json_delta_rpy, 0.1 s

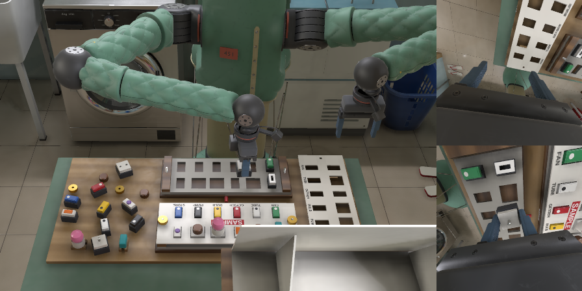R 674 26 102, 0 -1 -100, 99 16 -1, 41. L 592 343 181, 0 0 -100, 7 -100 0, 90. Base. Camera 1801 -2 1232, -73 -3 -68, -6 100 2

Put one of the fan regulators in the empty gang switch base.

{"right": {"position": {"x": 0.5, "y": 9.6, "z": -10.6}, "rotation": {"roll": 0.4, "pitch": 0.0, "yaw": -1.8}, "grip": 0.29}}
